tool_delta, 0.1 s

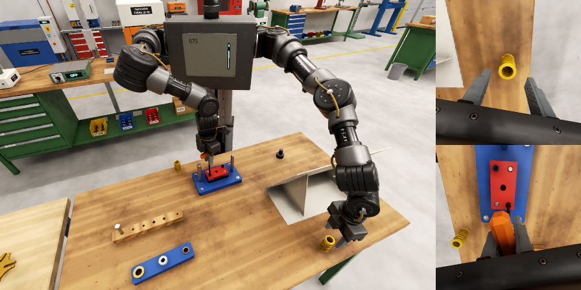R -48 611 624, 0 100 0, 61 0 -79, 17. L 384 673 320, -1 100 0, 11 0 -99, 55. Base. Camera 1624, -1 64 76, 100 1 0

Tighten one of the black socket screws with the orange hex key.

R500501500500500450483 L500500500 B500500500
